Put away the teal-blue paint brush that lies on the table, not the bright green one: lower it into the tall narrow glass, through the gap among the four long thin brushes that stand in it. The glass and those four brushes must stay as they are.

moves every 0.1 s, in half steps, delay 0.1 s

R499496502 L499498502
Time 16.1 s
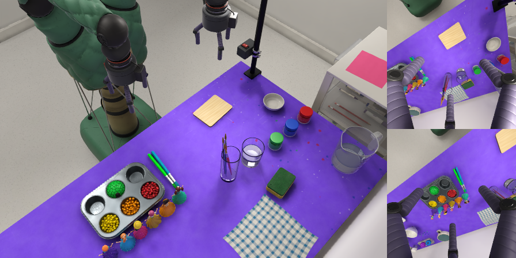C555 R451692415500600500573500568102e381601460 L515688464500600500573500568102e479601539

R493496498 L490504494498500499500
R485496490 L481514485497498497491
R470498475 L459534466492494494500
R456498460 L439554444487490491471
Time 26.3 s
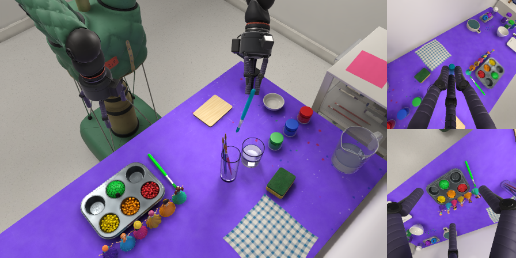C555 R436691401500600500573500568102e374601457 L537670401491563423419450469013e490628518

hold
hold
hold
hold
L499514502
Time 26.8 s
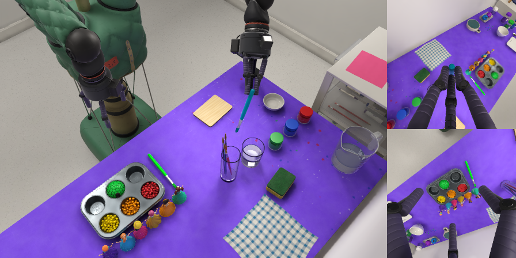C555 R436691401500600500573500568102e374601457 L537670401491563423419450469013e490628518

L499536502499502498500
L499570502499502496500
L499592502498502494500
L499604502
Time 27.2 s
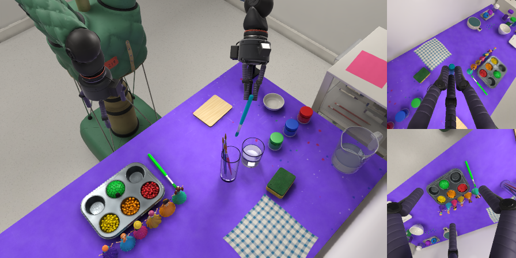C555 R436691401500600500573500568102e374601457 L537680400491563423418451470013e491631518

L499604502499502496500
L496598501
L491594498
L489590499
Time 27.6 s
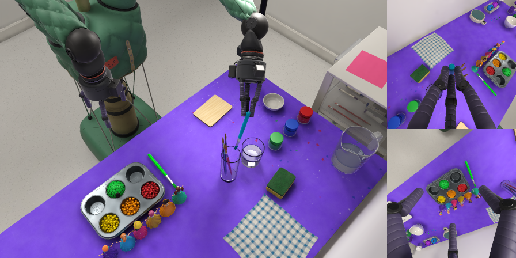C555 R436691401500600500573500568102e374601457 L536698400491563423417453471013e492637517

L489586497
L489584499
L489584497
L489580497
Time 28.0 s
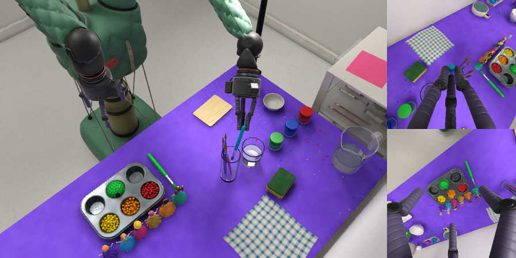C555 R436691401500600500573500568102e374601457 L535713399491563423417453471013e493644515

L489580497
L491572498
L492564500
L492548500
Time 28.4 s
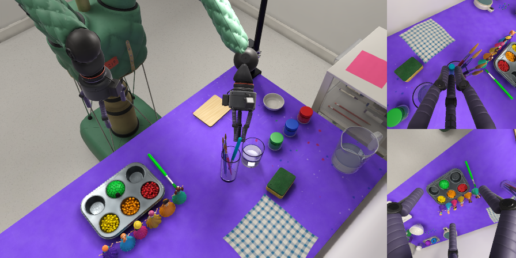C555 R436691401500600500573500568102e374601457 L533727398491563423417453471013e494653512

L494528502
L496512501
L499502502
hold
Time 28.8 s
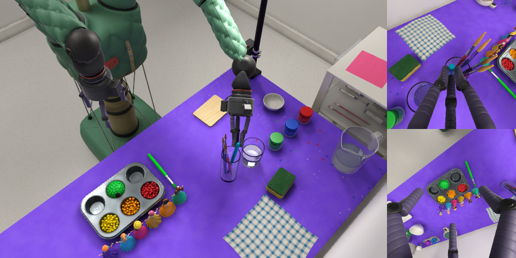C555 R436691401500600500573500568102e374601457 L533731398491563423417453471013e494655512

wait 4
L499494502
hold
hold
L499496502500500500513
hold
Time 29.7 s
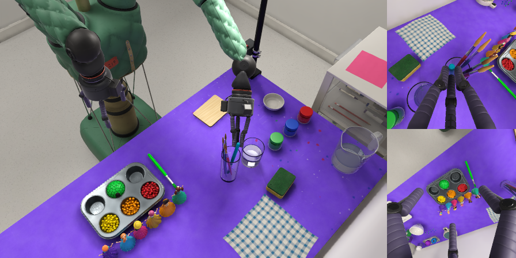C555 R436691401500600500573500568102e374601457 L533731398492563423417453471013e494655512

hold
hold
hold
hold
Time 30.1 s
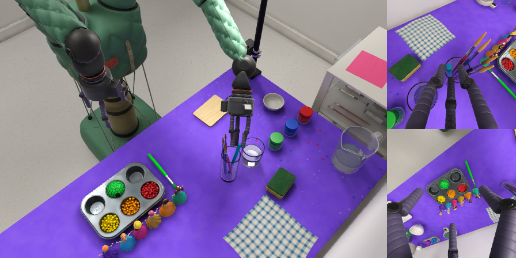C555 R436691401500600500573500568102e374601457 L533731398492563423417453471026e494655512

L499490511
L500480523
L501462539500500500504
L497442557
L492426569500500500530
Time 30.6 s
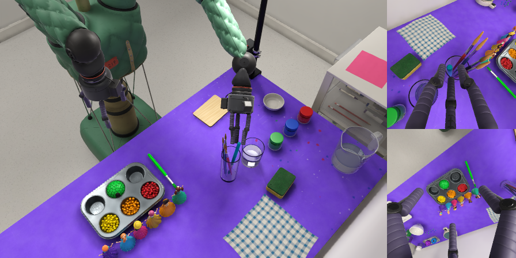C555 R436691401500600500573500568102e374601457 L533727402492563423417453471026e494648516

L484416571
L480420562500500500535
L480434547
L484456531
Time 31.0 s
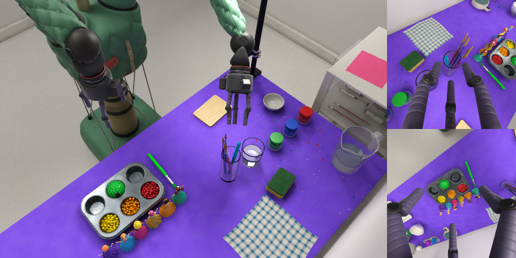C555 R436691401500600500573500568102e374601457 L531714413492562422417453470061e493633526

L490476517
hold
hold
hold
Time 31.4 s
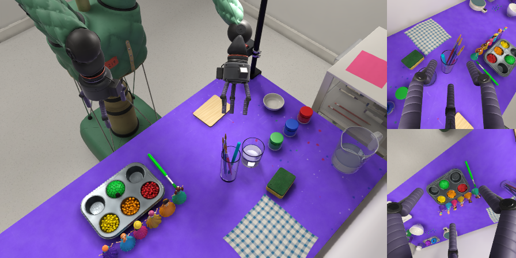C555 R436691401500600500573500568102e374602457 L529711415492563422417453470062e492631528

hold
hold
hold
hold
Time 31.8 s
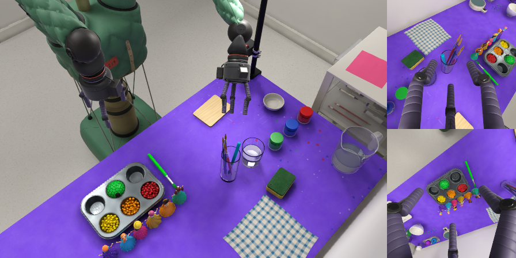C555 R436691401500600500573500568102e374601457 L529710415492563422417453471062e492631528

hold
hold
hold
hold
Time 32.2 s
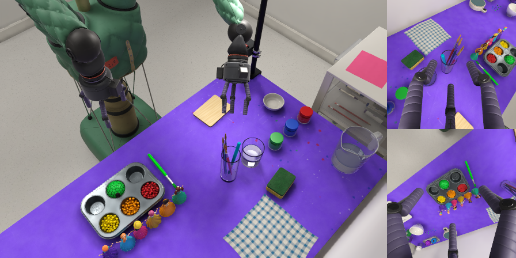C555 R436691401500600500573500568102e374601457 L529710415492563422417453471062e492631528

done
